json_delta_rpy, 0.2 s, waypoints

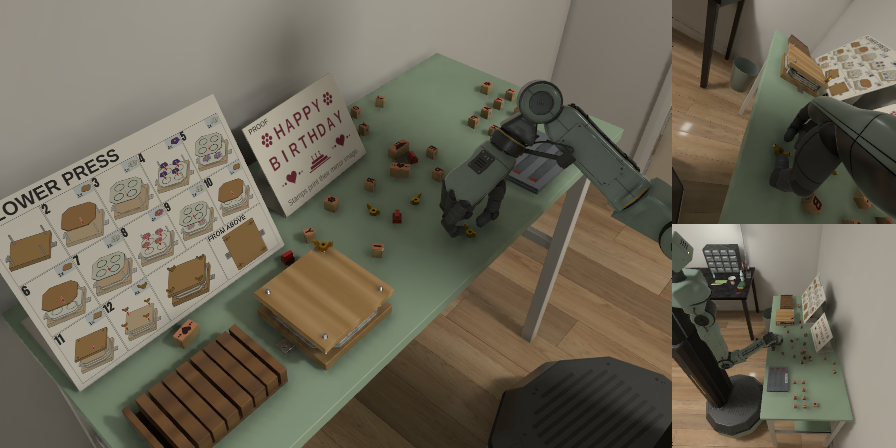R 363 249 13, 0 2 -100, 11 99 2, 15, tips 22 32 129, 23 80 131, 8 52 89, -14 49 79. Base. Camera -182 921 823, 60 -41 -69, -57 -82 -1

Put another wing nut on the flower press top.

{"arm": {"position": {"x": 0.1, "y": 0.1, "z": -13.1}, "rotation": {"roll": 0.3, "pitch": -0.2, "yaw": -0.1}, "thumb": {"thumb_x": 0.0, "thumb_y": -0.6, "thumb_z": 0.5}, "middle": {"middle_x": 0.0, "middle_y": 0.0, "middle_z": 0.1}, "ring": {"ring_x": 0.0, "ring_y": 0.0, "ring_z": 0.1}}}
